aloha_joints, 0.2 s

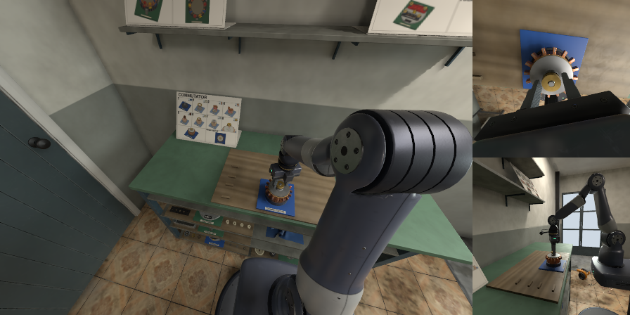R joints -10 26 99 0 55 168, 446 69 117, 0 -1 -100, 39 -92 0, 43. Torso joints 513. Base. Camera 19 171 690, 68 15 -72, 22 -98 0
[-0.179, 0.460, 1.724, -0.006, 0.959, 2.926, 0.39, 0.513, 0.000, 0.000, 0.000]

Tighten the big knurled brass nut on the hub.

[-0.180, 0.461, 1.723, -0.007, 0.960, 2.925, 0.42, 0.513, 0.000, 0.000, 0.000]
